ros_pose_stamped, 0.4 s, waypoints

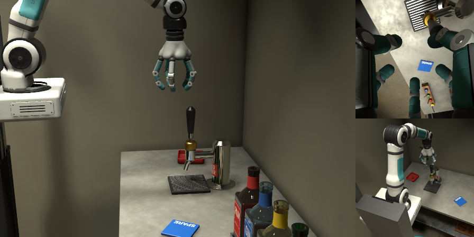R 537 -29 366, 1 0 -100, 23 -97 0, 68, tips 0 -42 146, 40 -13 146, 25 34 146, -24 33 146, -40 -13 146. Camera 264 -1392 623, 19 95 -26, 98 -20 0
pose: {position: {x: 0.5367, y: -0.0291, z: 0.3655}, orientation: {x: 0.993, y: 0.117, z: 0.005, w: 0.001}}
gripper: {position: 0.0678}
thumb: {thumb_x: 0.0000, thumb_y: -0.0418, thumb_z: 0.1464}
index: {index_x: 0.0401, index_y: -0.0131, index_z: 0.1461}
middle: {middle_x: 0.0254, middle_y: 0.0343, middle_z: 0.1462}
ring: {ring_x: -0.0241, ring_y: 0.0334, ring_z: 0.1462}
little: {little_x: -0.0401, little_y: -0.0130, little_z: 0.1462}

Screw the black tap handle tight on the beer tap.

pose: {position: {x: 0.4638, y: -0.0244, z: 0.3737}, orientation: {x: 0.993, y: 0.115, z: -0.001, w: 0.002}}
gripper: {position: 0.1027}
thumb: {thumb_x: 0.0000, thumb_y: -0.0599, thumb_z: 0.1464}
index: {index_x: 0.0575, index_y: -0.0190, index_z: 0.1462}
middle: {middle_x: 0.0359, middle_y: 0.0496, middle_z: 0.1462}
ring: {ring_x: -0.0353, ring_y: 0.0487, ring_z: 0.1462}
little: {little_x: -0.0576, little_y: -0.0193, little_z: 0.1462}
